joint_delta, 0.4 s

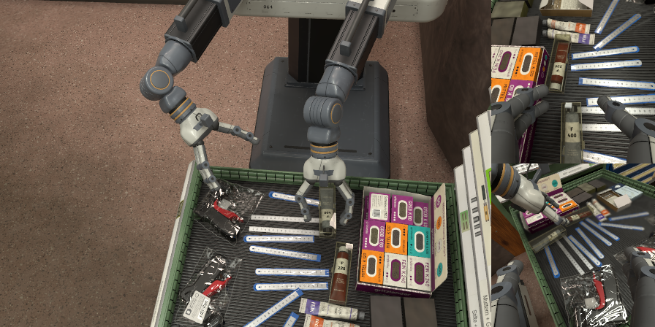R joints 22 80 101 54 -80 0, 616 -194 187, 37 70 -61, 86 -51 -7, 126, tips 0 -75 146, 12 74 147, -12 74 147. L joints -19 77 120 -22 -47 118, 686 22 100, 57 9 -82, 0 -99 -11, 63, tips 0 41 146, 12 -39 147, -12 -39 147. Torso joints 475. Camera 1305 -4 1185, -56 -13 -82, -13 99 -7

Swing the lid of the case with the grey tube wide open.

R439485548494482363500 L468491469452449556501i500500500m500500500
